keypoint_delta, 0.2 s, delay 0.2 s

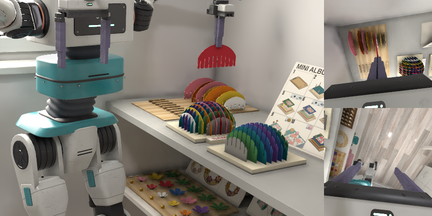R -200 247 1436, 0 100 0, -72 0 -69, 128. L 246 288 2239, 1 100 1, 49 1 -87, 1. Base. Camera 573, 1 25 97, 100 -4 0

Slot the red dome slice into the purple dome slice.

R500500500500500500500500500 L514506402498501501502501493 B500500500
